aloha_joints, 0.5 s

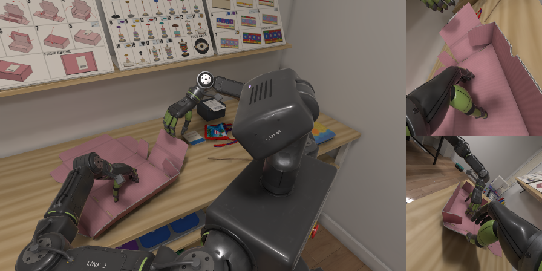R joints 87 60 -74 93 125 -69 -49, 479 -207 917, 5 21 -98, 20 96 22, 30, tips 15 24 125, 21 69 125, 4 69 125, -13 70 121, -27 72 109. L joints 77 27 -81 79 99 -58 -36, 531 24 766, 2 -2 -100, -16 99 -2, 90, tips 15 6 124, 21 -99 126, 4 -100 126, -12 -100 122, -28 -100 105. Torso joints 262. Base. Camera -79 387 1466, 49 -66 -57, -80 -61 2
[1.349, 0.477, -1.415, 1.373, 1.734, -1.011, -0.636, 0.94, 0.015, 0.006, 0.124, 0.021, -0.099, 0.126, 0.004, -0.100, 0.126, -0.012, -0.100, 0.122, -0.028, -0.100, 0.105, 1.513, 1.055, -1.285, 1.623, 2.182, -1.203, -0.852, 0.31, 0.015, 0.024, 0.125, 0.021, 0.069, 0.125, 0.004, 0.069, 0.125, -0.013, 0.070, 0.121, -0.027, 0.072, 0.109, 0.262, 0.000, 0.000, 0.000]

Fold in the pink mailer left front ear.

[1.351, 0.464, -1.412, 1.348, 1.742, -1.032, -0.653, 0.82, 0.018, -0.004, 0.126, 0.021, -0.099, 0.126, 0.002, -0.097, 0.127, -0.012, -0.099, 0.122, -0.028, -0.100, 0.105, 1.511, 1.050, -1.285, 1.615, 2.181, -1.203, -0.855, 0.52, 0.015, 0.010, 0.125, 0.021, 0.083, 0.125, 0.004, 0.083, 0.125, -0.013, 0.084, 0.121, -0.027, 0.086, 0.109, 0.262, 0.000, 0.000, 0.000]
